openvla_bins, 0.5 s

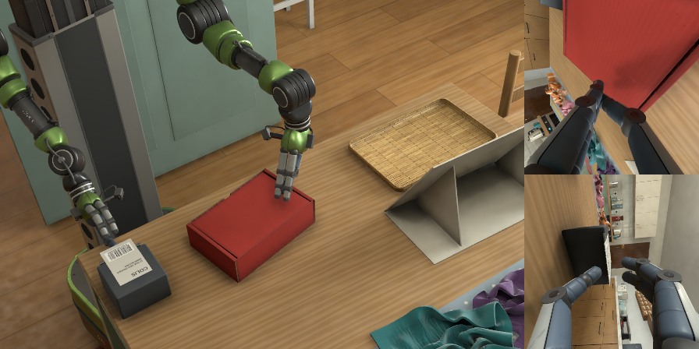R -342 142 1663, 53 55 -64, -6 -73 -68, 28, tips 0 -23 146, 12 22 147, -12 22 146. L 57 32 1691, -18 98 11, 41 -3 91, 0, tips 0 -17 141, 12 -20 157, -12 -22 158. Base. Camera 1293, -7 -73 -68

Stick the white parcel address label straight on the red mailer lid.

137 138 119 128 128 128 58 128 128 128 128 128 128 128 128 128 128 128 128 128 128 128 0 128 128 128 128 128 128 128 128 128 128 128 128
